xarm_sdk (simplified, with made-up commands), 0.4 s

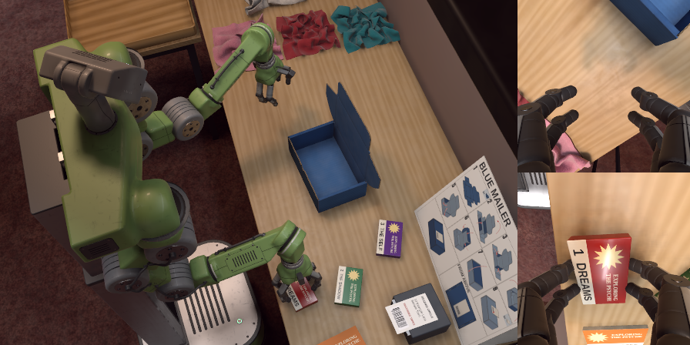R 343 -260 780, 1 -18 -98, 100 7 0, 63, tips 18 -42 147, 18 37 146, -18 38 146, -18 -41 146. L 496 327 902, 15 0 -99, -75 -65 -11, 69, tips 19 43 146, 18 -43 146, -18 -43 147, -18 43 147. Base. Camera 192 -796 2398, 9 50 -86, 94 -32 -9
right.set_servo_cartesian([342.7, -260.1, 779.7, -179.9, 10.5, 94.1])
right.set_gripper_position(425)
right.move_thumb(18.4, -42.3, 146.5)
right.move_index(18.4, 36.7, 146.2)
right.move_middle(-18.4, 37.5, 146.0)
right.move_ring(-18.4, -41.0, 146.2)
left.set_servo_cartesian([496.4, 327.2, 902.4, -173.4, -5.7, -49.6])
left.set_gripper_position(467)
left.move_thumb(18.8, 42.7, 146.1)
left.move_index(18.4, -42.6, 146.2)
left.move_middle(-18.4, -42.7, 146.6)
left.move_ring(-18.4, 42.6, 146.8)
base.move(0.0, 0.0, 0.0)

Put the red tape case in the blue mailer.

right.set_servo_cartesian([341.5, -260.0, 803.1, -180.6, 10.3, 94.0])
right.set_gripper_position(324)
right.move_thumb(18.4, -24.6, 143.5)
right.move_index(18.4, 6.1, 138.3)
right.move_middle(-18.4, 7.0, 138.0)
right.move_ring(-18.4, -7.1, 138.3)
left.set_servo_cartesian([496.4, 327.0, 902.5, -173.4, -5.7, -49.6])
left.set_gripper_position(470)
left.move_thumb(18.8, 42.9, 146.1)
left.move_index(18.4, -43.0, 146.2)
left.move_middle(-18.4, -42.6, 146.6)
left.move_ring(-18.4, 43.4, 146.7)
